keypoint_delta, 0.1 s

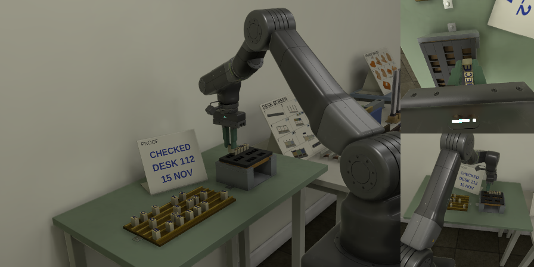R 76 478 1371, 0 100 0, -74 0 68, 19. Base. Camera 609, -2 30 95, 100 6 0

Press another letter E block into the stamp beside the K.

R500500500486499513513499487
